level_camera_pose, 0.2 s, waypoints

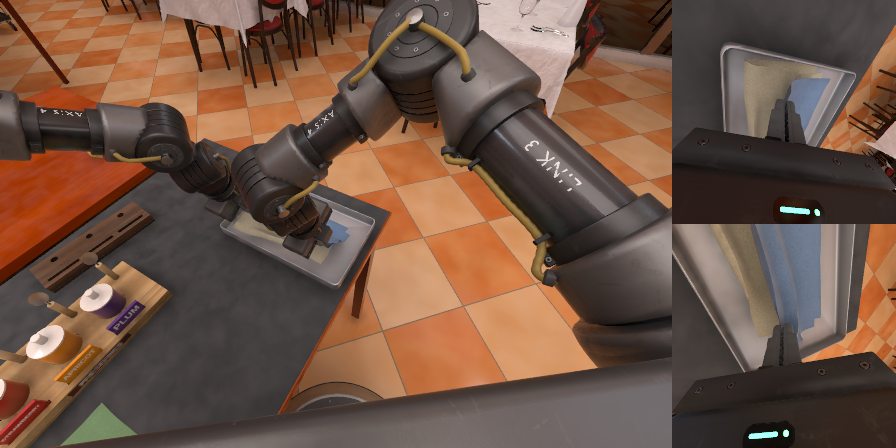R -37 528 358, 18 93 33, 44 -38 82, 2. L -211 528 451, 18 93 33, 43 -38 82, 2. Base. Head -7 53. Camera 586, 0 80 61, 100 0 0
R491632340518593533544462582002 L447632363518593533543462582002 B500500500 E500500

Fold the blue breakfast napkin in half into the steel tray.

R490635338518593533544462582003 L446635361518593533543462582003
